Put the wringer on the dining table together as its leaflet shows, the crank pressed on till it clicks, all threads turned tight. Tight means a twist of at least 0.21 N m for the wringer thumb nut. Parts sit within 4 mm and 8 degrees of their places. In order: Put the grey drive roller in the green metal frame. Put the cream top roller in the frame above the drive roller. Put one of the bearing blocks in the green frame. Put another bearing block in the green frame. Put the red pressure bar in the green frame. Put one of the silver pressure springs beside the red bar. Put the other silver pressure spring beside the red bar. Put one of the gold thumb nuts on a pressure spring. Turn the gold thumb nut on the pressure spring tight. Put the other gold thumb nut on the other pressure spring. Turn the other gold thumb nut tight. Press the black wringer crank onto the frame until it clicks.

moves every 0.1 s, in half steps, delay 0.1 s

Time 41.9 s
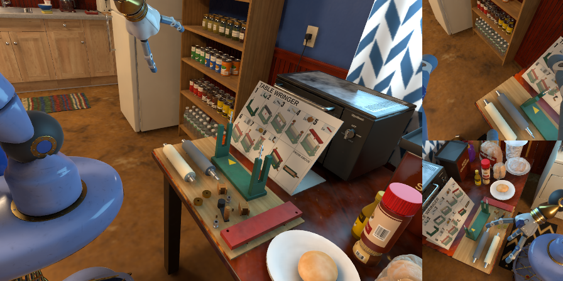C530 R462538450515560579586531460142t500418647i571541647m429541647e393496344

hold
B504496500
B512486500
B521476500
B526470500
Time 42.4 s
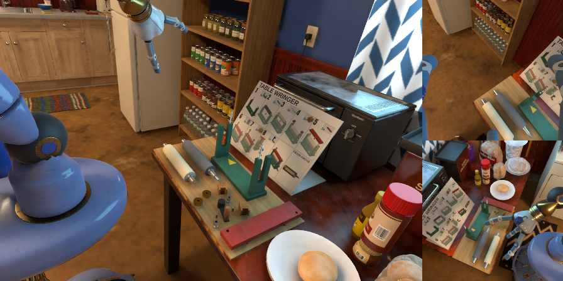C530 R464538449515560579586531460142t500418647i571541647m429541647e396496343

B525472500
B517481500
B508491501
hold
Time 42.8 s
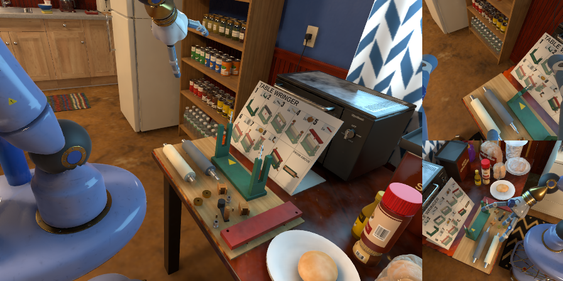C530 R480538443515560579586532460142t500418647i571541647m429541647e411496337

hold
hold
hold
hold
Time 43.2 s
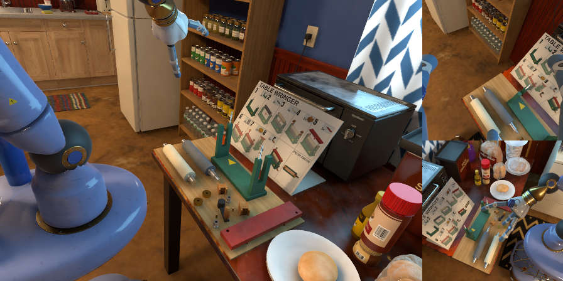C530 R480538443515560579586531460142t500418647i571541647m429541647e411496337

R500498500
R500488500e500488500
R500472500e500472500
R500458500e500462500
R500452500e498460501
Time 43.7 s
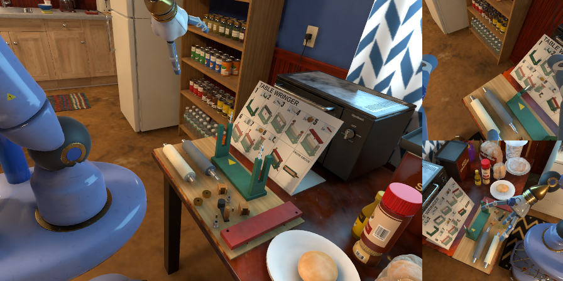C530 R480536443515560579586531460142t500418647i571541647m429541647e411493337

R500452500e498460501
R500460500e500460500
R500472500e502460499
R500486500e502474499
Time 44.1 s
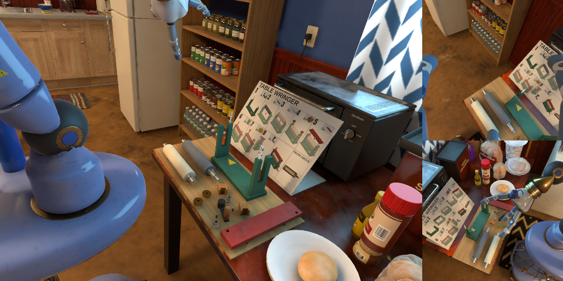C530 R480526443515560579586531460142t500418647i571541647m429541647e411484337

hold
hold
hold
hold
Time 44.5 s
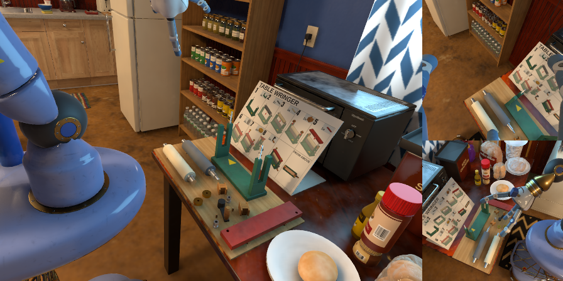C530 R480523443515560579586531460142t500418647i571541647m429541647e411481337

R520498530493488485500t500503500i498499500m502499500
R539500559485474471500t500508500i493496500m507496500
R547524571477462459500t500512500i490494500m510494500
R542548567474452449500t500511500i491495500m509495500
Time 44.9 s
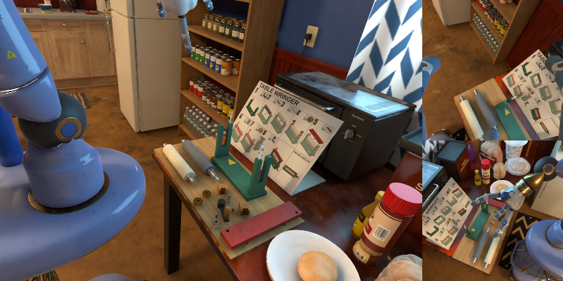C530 R484523449514563577593519468141t500422647i568539647m432539647e417478344

R528566550472444444500t500508500i491495500m509495500
R516580531472438444500t500506500i491495500m509495500
R505584515470434444500t500505500i491495500m509495500
R499580509471434448500t500505500i491495500m509495500
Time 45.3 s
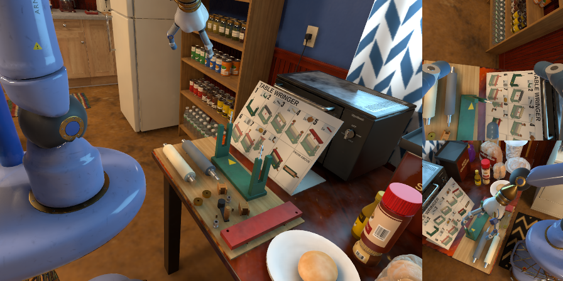C530 R490540461510575566595472517112t500435647i555532647m445532647e430475359

R495578506473430452500t500506500i491495500m509495500
R496574501473428454500t500507500i491494500m509494500
R494572500474426456500t500508500i497498500m503498500
R494570500473424460500t500508500i496498500m504498500
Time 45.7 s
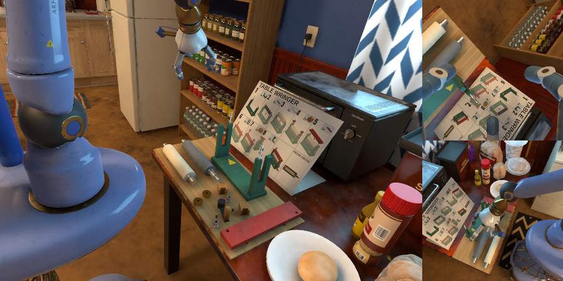C530 R489557461506584554556452568091t500442647i545526647m455526647e435475368

R494572500474420462500t500508500i497498500m503498500
R495570497477420465500t500500499i494497499m506497499
R492568496478418469500t500513498i478487495m522487495
R494570495477418472500t500503500i499500500m501500500
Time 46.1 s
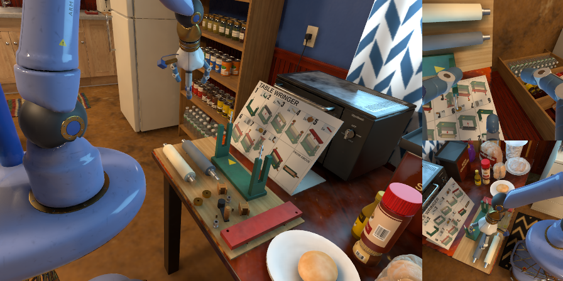C530 R487574460502592540491461592080t500449647i540523647m460523647e440477378

R495572497477416474500
R495572497481414479500i511506502m489506502
R494574495482414483500
R496574495483414484500
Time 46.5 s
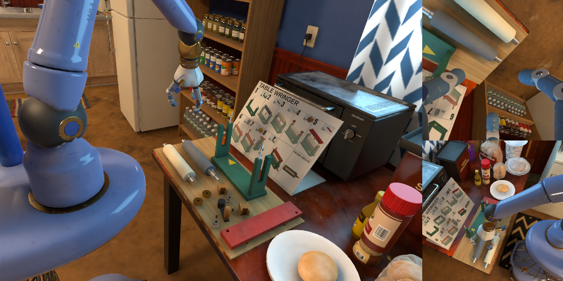C530 R486590459497597524430481569077t500453647i540523647m460523647e447481388

R499578496482412489500
R501584496483412493500
R505590496486412496500
R514594498487412498500e553560555
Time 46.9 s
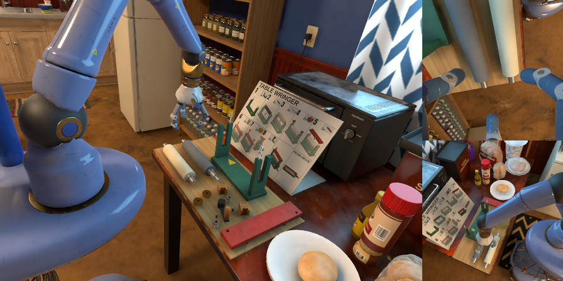C530 R486606458493599510402492519079t500453647i541523647m459523647e457489400

R532592503490420501500e556568554
R544580507492434502500
R544558505494454502500
R535534506498474501500
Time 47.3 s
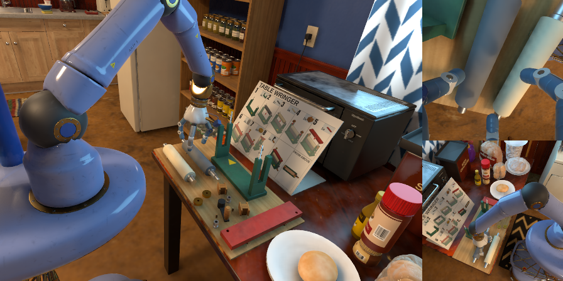C530 R493628458489599495411488456079t500453647i541523647m459523647e470504411

R518514503500490500500
hold
hold
hold
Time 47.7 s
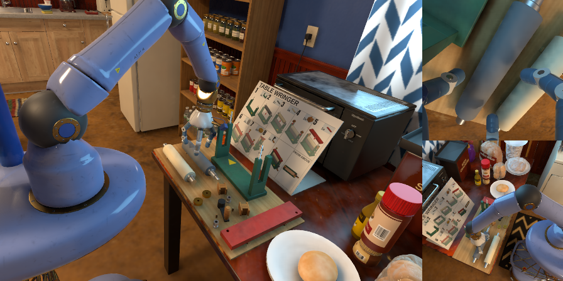C530 R496631458489599493415487449079t500453647i541523647m459523647e474510413

hold
R499518496500500500500
R498536494
R496542495
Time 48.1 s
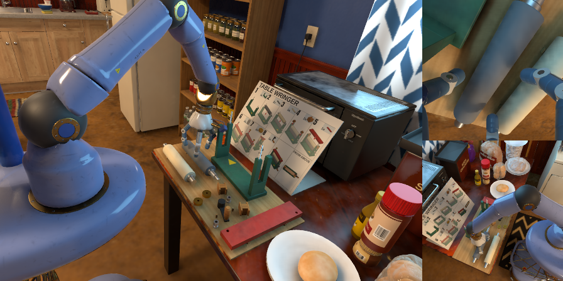C530 R496632458489599494415488449079t500453647i541523647m459523647e475510414

R496542495
R496538495
R497532497
R497516499500498500500
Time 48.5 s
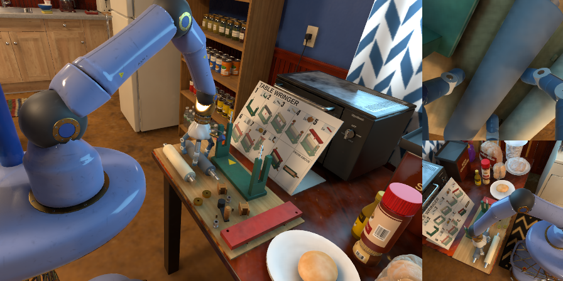C530 R495642457489599493415487449079t500453647i541523647m459523647e477516416

hold
Rt500506500i495497500m505497500
Rt500511500i490495500m510495500
Rt500512500i489494500m511494500
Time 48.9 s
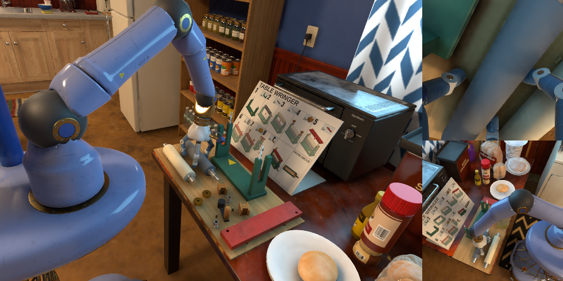C530 R496643457490599494415488449075t500454647i539522647m461522647e477516417

Rt500512500i489494500m511494500
Rt500503499i498499499m502499499
Rt500511497i487492496m513492496
Rt500525491i472483486m528483486
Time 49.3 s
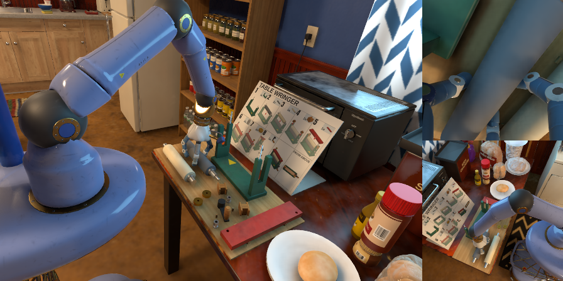C530 R495643457490599494415488449056t500463647i530518647m470518647e477517417

Rt500537483i459476473m541476473
Rt500537482i464477473m536477473
Rt500538482i473479479m527479479
Rt500533486i487484490m512484491
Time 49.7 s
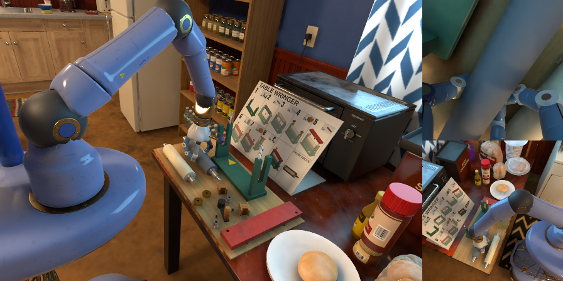C530 R495644457490599494415488448026t500466646i507513638m494513638e477517417

Rt500528490i492486494m507486495
Rt500525492i495488496m504488497
R497486499500502500500t500520494i499490498m500490498
R496466499499506498500t500517496i502492500m497492500
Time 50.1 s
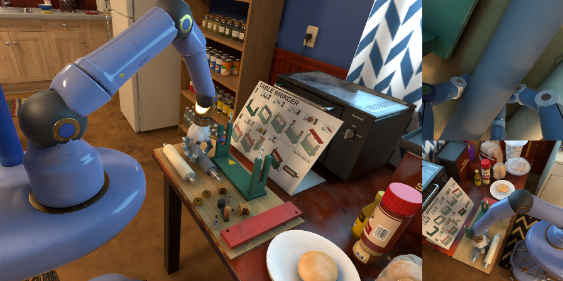C530 R495643457489599493415487449028t500466646i508514640m493514640e477517417

R491444497502520493500t500513496i506494501m494494501
R483424493504542486500t500511497i508496502m491496503
R480418489507554483500t500508498i510497503m489497504
R486426490509560482500t500507499i511497503m488497504e425434479
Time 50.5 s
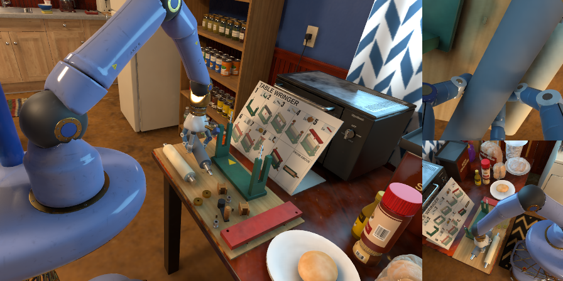C530 R493631456496600498405495469032t500466647i511515642m489515642e471507413

R493434490510562484500t500506499i509497502m491497502
R497440490512560486500
R503442489514560485500t500505498i505497500m496499500
R507446489517562486500i503497500m498498500
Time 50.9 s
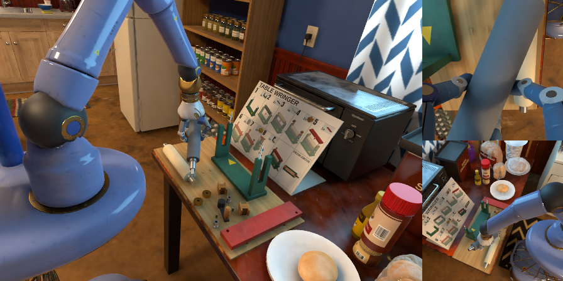C530 R492618454507600505401507510039t500466647i518516645m481514645e456494408

R510450491519560488500t500507498i501495499m500497499
R514454490522560489500t500510497i497493498m504495498
R517456486522558491500t500514496i492490496m508493496
R521458487525558492500
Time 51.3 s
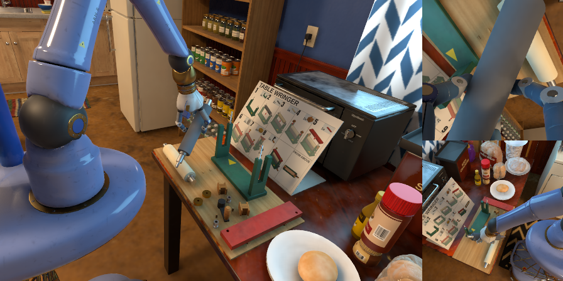C530 R495607452523596515421510560039t500467647i519516645m481513644e445487401

R526462488527558494500t500515496i492490496m507493497
R527464487530558495500t500513497i494491497m504495499
R529466487530556495500t500511497i496492498m499497501
R532470488532554496500t500508497i499492498m495501502
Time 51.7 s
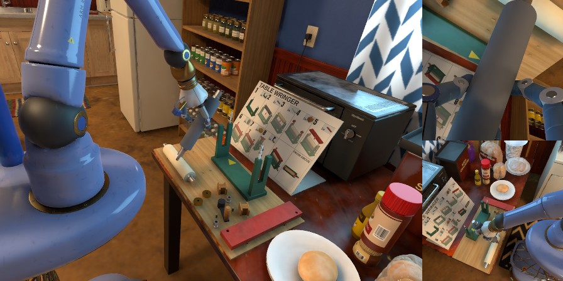C530 R501598449536591523455496589034t500468647i518517645m485511643e438483396

R534472487535554498500t500506498i501493499m493502502
R536474487537552499500t500505499i503493500m494503502
R538476488540552500500t500504499i502496500m496501501
R542478487540550500500i502497500
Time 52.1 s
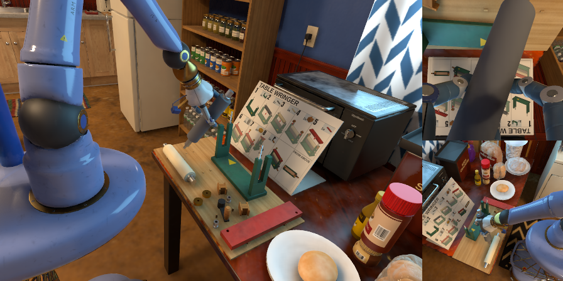C530 R509593447548583530493470595041t500466647i521515646m480513645e434482394

R546480486542548502500i501498500
R546482486543546503500
R552484484545544503500t500508498i497497499m501498500e547498475
R554486485547542504500t500509497i496496498m502497499
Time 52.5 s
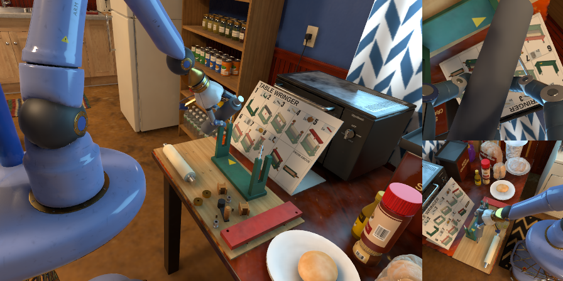C530 R520589444558573536527441576042t500465648i523515646m479513645e438481392

R562490483550540506500t500510497i495496498m503497499
R569494485550538506500i497497499m502498499
R563504487544532505500t500509498i499498500m500499500
R543518489531518505500t500508498
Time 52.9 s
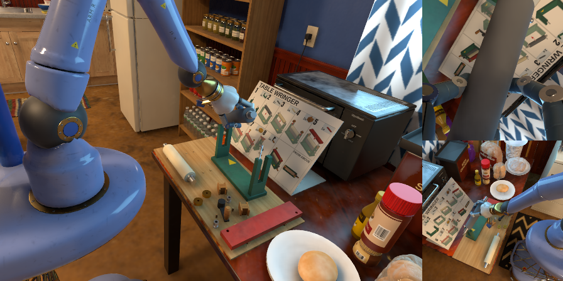C530 R535588441568561541548421538038t500465647i520513645m481513645e451482389

R524518495518510503500i501500500m498499500
R508510498t500506498i502501500m497499500
Rm496500501
Rt500505499i502501501
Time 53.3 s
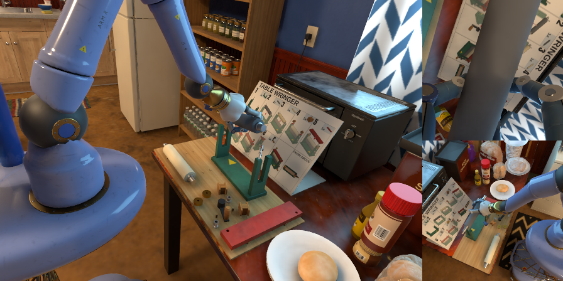C530 R539591440570558543552418526038t500466647i520512645m481513645e458485390

Rt500508499i499499500m500498500
R501498497505500503500t500511497i494496498m506495498
R503498495510498505500t500512497m506495497
R504498492513496507500t500509497i497498498m502497498
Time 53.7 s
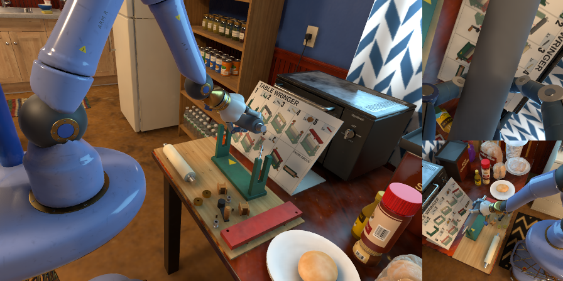C530 R539591440569557544552418525036t500467647i519511645m482513645e459485390

R504498492513496507500t500507498i502501500m498498500
R504500492513496507500t500506499i505503502m496500502
R505500494513494509500t500505499i505503502m496500502
R506498494513494509500
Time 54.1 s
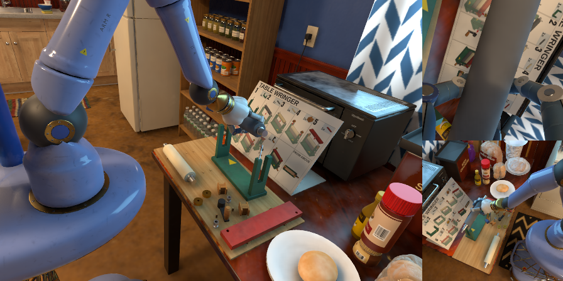C530 R540592439565556552555419519038t500466647i520511645m480514645e463486385

R508498493513494509500
R509500495513494507500i501501500m498499500
R509500495513496507500m499499500
R507500496510496505500t500507498
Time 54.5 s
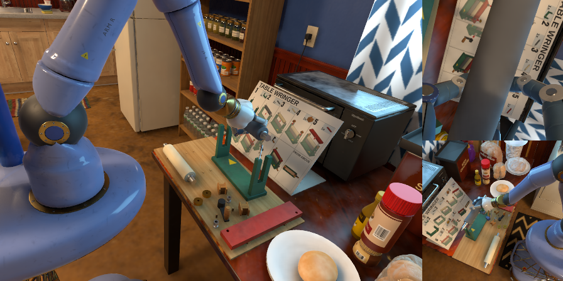C530 R542592438559554560559420514041t500466647i522513645m479514645e468487381

Rt500508498i498499499m501498499
R500496500503500501500t500508498i497498499m502497499
Rt500508498i496498499m503497499
R499498498i497498499
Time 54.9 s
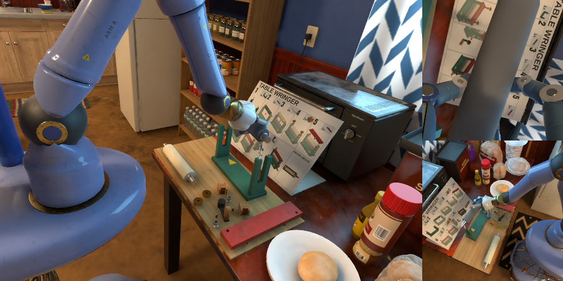C530 R543592438558553562560421511039t500467647i521513645m479513645e471488379

R499498498501498502500t500507498i499499500m501499500
R497498499503494501500t500506498i500499500m499500500
R496498499503492501500t500505499i501500501m498501501
R496498499503490501500i502500500m497501501
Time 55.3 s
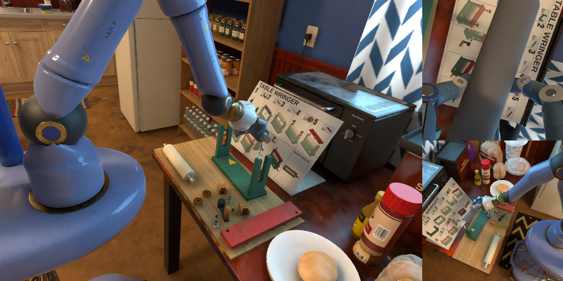C530 R542592438556553564560421512038t500467647i521513645m480512645e471488378

R496498499503490501500
R497498499503492501500t500505499i502500500
R497498499504492501500m498501500
R497498499504490501500i500499500m499500500
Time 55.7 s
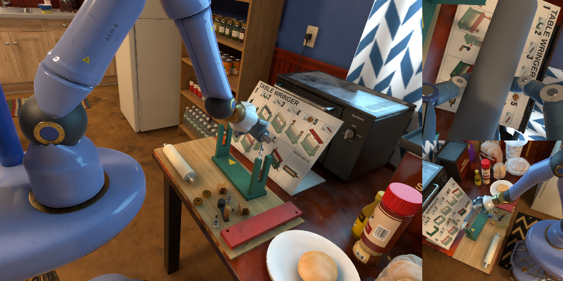C530 R541592438551552569560421515041t500466647i522514646m478513646e473489376

R497498499t500507498i499498499m501499499
Rt500508498i497498499m503498499
R498498501500498500500i497497499
Rt500509497i496497498m503498499
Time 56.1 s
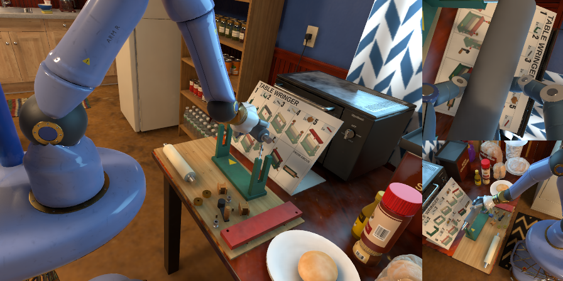C530 R541592438548551572559421516041t500466647i522514645m479513645e475489375

Ri497497499m501499500
R497498499t500508498i498498499m499500500
R497500499503496501500i499497499
R499502498504494501500m500499500
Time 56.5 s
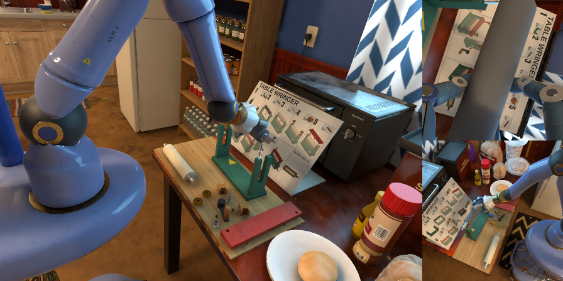C530 R541592438547550572559421517039t500466647i521514645m480512645e475489375

R499502498505494503500t500508498i498496499
R499506498503494503500
R499516498
R499526498502498499500
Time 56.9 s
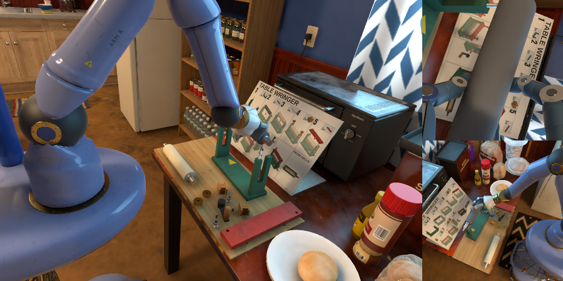C530 R541594438544549575559421517039t500466647i521513645m480512645e478491373

R499534498
R499538498
R500534500i499496499m499500500
R498522501
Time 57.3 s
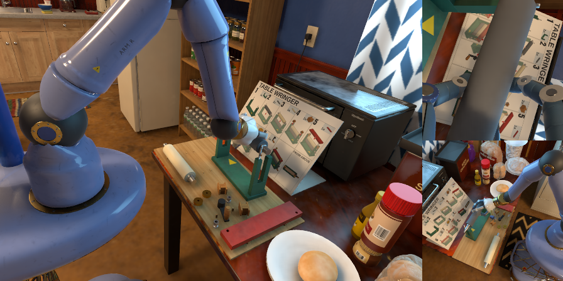C530 R541602438543548576558421517039t500466647i521513645m480512645e484496375

R497508499i500496499m499500501
hold
Ri499496499m500499500
hold
R499506498
